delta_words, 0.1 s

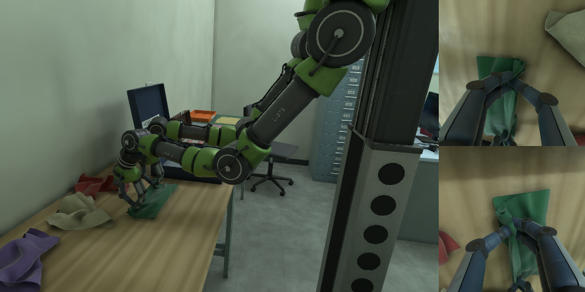R -241 501 1009, 21 98 -5, 96 -22 -17, 0, tips 0 -6 145, 12 5 145, -12 4 146. L -270 501 844, 22 98 -3, -96 22 17, 0, tips 0 6 145, 12 -6 146, -12 -6 146. Base. Camera 1356, 1 31 95, 100 -5 0

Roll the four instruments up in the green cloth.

R left 3 down 8 away 1 tipaway 0 open 1t500528481i500478488m500478487 L left 3 down 8 away 1 tipaway 0t500471481i500523487m500524487 B500500500
